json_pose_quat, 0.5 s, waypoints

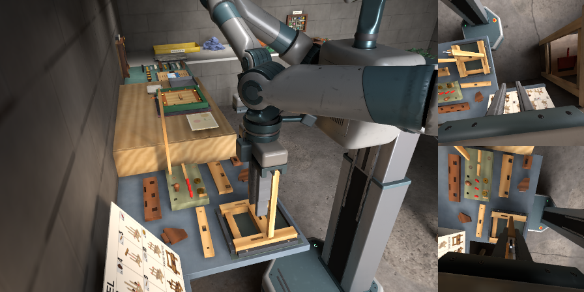R 397 -4 289, 0 0 -100, -100 0 0, 18. L 515 334 340, 0 0 -100, 1 100 0, 27. Base. Camera 704 771 759, -21 -84 -50, -97 25 -3
{"right": {"position": [0.397, -0.004, 0.289], "rotation": [0.001, -0.707, 0.707, -0.002], "gripper": 0.018}, "left": {"position": [0.515, 0.334, 0.340], "rotation": [0.000, 0.004, 1.000, -0.001], "gripper": 0.027}, "base": [0.000, 0.000, 0.000]}

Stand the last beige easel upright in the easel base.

{"right": {"position": [0.395, -0.002, 0.283], "rotation": [0.001, -0.707, 0.708, 0.001], "gripper": 0.000}, "left": {"position": [0.516, 0.333, 0.340]}}
